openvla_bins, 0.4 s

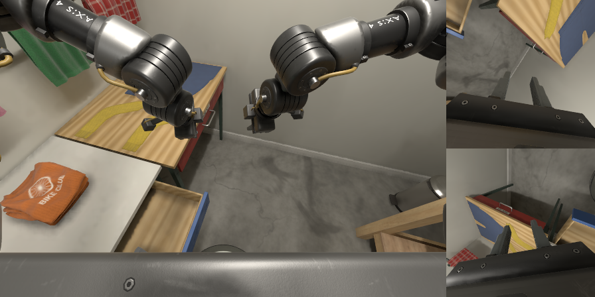R 87 -92 559, -16 8 98, 9 99 -6, 42. L -94 -76 548, 5 6 100, -10 -99 6, 41. Base. Head 0 54. Camera 1554, 0 -58 -81

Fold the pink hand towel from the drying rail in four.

127 128 128 128 128 128 97 127 128 128 128 128 128 96 145 129 159 128 128
